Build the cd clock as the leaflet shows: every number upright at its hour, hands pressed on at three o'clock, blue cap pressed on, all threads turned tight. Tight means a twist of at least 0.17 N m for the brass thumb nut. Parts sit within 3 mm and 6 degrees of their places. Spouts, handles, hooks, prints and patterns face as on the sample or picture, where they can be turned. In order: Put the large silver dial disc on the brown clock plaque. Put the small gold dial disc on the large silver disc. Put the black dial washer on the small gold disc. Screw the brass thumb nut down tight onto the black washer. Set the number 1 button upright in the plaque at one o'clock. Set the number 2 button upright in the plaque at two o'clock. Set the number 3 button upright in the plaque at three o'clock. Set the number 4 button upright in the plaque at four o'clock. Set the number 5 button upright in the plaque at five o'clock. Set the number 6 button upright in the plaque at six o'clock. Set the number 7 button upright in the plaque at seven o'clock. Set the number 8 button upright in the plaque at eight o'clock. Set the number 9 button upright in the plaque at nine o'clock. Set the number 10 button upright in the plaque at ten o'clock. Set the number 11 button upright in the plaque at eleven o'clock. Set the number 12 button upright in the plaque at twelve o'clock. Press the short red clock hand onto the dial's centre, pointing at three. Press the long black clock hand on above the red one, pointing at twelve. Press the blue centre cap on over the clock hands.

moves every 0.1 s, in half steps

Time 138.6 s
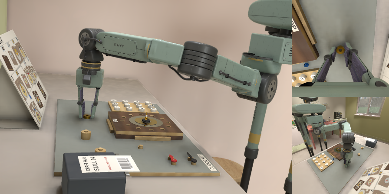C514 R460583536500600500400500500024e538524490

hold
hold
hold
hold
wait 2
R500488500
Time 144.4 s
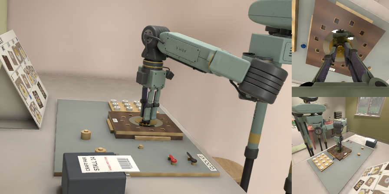C514 R509574524500600500558500418023e575529465

R502504500500622500500e502500500
R502504500500622500500
R500504500500620500500
R500504500500614500500
R500504500500574500500
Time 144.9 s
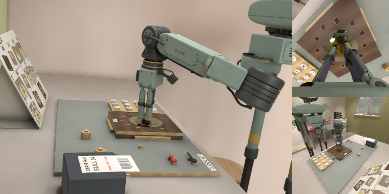C514 R509574524500600500452500412023e574534465

R500504500500530500500
hold
hold
R500504500500500500510
R500504500500500500508
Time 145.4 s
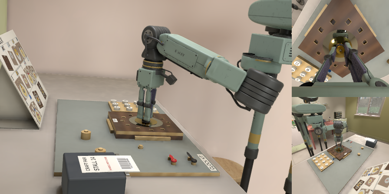C514 R509575524500600500447500415026e574535464

hold
hold
R502498500500492500500
R500498500500454500500
R498496502500412500500
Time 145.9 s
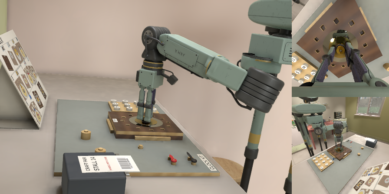C514 R509575524500600500465500406031e574534464

R498496502500386500500e512456503
R500498500500378498500
R500500500500380498500
R498500500500380500500
R500500500500380500500
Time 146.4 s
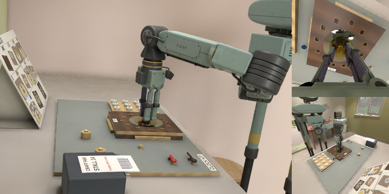C514 R509574524500600500563499422031e577523466

R500500498500380500500
R500500498500378500500
R500500500500378500500e507480505
R500500500500382502500e506492501
R500500500500380500500e498508498
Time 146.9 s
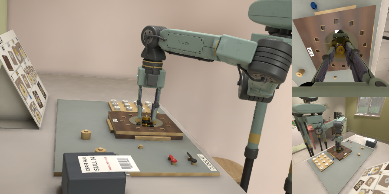C514 R509574524500600500599500517031e579516468

R500500500500382500500
R500500500500378500500e500504498
R500500498500378500500
R500500500502382500500e500510496
R500500500500378500500e502498500
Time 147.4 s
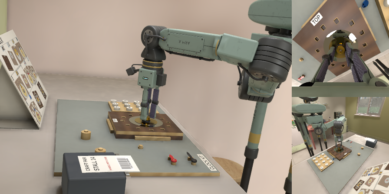C514 R509574524500600500534500594031e580515468

R500500502500382500500e496510498
R502500500500378500500e502494502
R502500500500382500500e500506498
R500500498500380500500e502496502
R500500500500380500500e496506500
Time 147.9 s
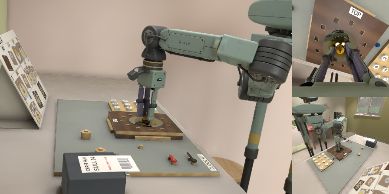C514 R509574524500600500435500576031e580516468

R500500500500382498500e500494502
R500500502500380498500e496506498
R500500500500378500500e500496502
R500500500500382500500
R500500500500382500500e509472509
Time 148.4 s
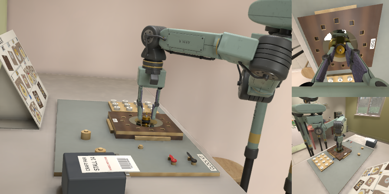C514 R509574524500600500402500481031e580514468

R500500500500388500469e501490504
R500500500500426500500
hold
R500500500500494500500
hold
